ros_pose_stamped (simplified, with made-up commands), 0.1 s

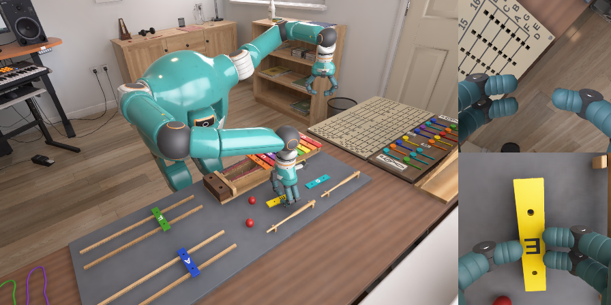R 549 -4 25, -1 0 -100, 97 -25 -1, 16, tips 0 -19 129, 12 15 130, -12 14 130. L 339 469 173, 0 0 -100, -84 -53 0, 28, tips 0 23 129, 12 -22 130, -12 -22 130. Base. Camera 956 -511 662, -66 49 -57, 64 77 -7
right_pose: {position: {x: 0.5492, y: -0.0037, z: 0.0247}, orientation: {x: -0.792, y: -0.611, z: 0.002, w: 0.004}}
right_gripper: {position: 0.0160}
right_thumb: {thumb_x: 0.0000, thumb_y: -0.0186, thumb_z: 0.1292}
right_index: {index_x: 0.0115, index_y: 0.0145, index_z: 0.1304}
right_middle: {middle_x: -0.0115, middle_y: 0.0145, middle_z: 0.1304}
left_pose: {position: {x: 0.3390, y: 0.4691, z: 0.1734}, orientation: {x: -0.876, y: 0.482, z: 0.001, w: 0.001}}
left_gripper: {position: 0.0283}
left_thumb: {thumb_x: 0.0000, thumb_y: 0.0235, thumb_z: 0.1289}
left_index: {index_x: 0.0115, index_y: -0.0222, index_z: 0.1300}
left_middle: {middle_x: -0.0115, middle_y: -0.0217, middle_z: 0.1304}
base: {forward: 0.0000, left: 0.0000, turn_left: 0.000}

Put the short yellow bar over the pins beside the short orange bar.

right_pose: {position: {x: 0.5373, y: -0.0021, z: 0.0466}, orientation: {x: -0.753, y: -0.658, z: -0.001, w: 0.003}}
right_gripper: {position: 0.0012}
right_thumb: {thumb_x: 0.0000, thumb_y: -0.0131, thumb_z: 0.1272}
right_index: {index_x: 0.0115, index_y: 0.0100, index_z: 0.1284}
right_middle: {middle_x: -0.0115, middle_y: 0.0100, middle_z: 0.1289}
left_pose: {position: {x: 0.3388, y: 0.4692, z: 0.1734}, orientation: {x: -0.876, y: 0.482, z: 0.001, w: 0.001}}
left_thumb: {thumb_x: 0.0000, thumb_y: 0.0230, thumb_z: 0.1290}
left_index: {index_x: 0.0115, index_y: -0.0217, index_z: 0.1300}
left_middle: {middle_x: -0.0115, middle_y: -0.0218, middle_z: 0.1304}
base: {forward: -0.0001, left: -0.0001, turn_left: 0.000}
